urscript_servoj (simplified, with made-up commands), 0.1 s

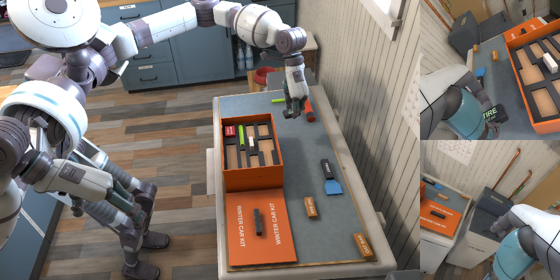R joints 16 76 62 129 91 -107 27, 426 -503 418, 0 -1 -100, 100 0 0, 119, tips 21 -14 152, 30 130 154, 6 130 155. L joints 117 45 -90 87 105 -62 -25, 801 162 159, -8 8 -99, -44 89 10, 15, tips 21 -34 153, 23 -83 154, 9 -56 78. Torso joints 439. Base. Camera 801 -865 1018, -22 69 -69, 97 19 -13
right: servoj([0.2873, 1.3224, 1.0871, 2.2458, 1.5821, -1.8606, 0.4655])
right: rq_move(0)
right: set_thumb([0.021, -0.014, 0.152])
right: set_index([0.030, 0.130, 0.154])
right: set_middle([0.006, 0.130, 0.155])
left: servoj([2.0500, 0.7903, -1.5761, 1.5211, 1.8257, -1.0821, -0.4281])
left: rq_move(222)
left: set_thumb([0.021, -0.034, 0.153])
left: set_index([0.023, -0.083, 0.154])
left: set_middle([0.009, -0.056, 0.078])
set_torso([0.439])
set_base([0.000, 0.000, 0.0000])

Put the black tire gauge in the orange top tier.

right: servoj([0.2886, 1.3243, 1.0882, 2.2440, 1.5836, -1.8607, 0.4656])
left: servoj([2.0525, 0.7675, -1.5608, 1.4911, 1.9018, -1.1630, -0.5916])
left: rq_move(254)
left: set_thumb([0.022, -0.045, 0.150])
left: set_index([0.025, -0.073, 0.152])
set_torso([0.438])
set_base([0.000, 0.000, -0.0001])
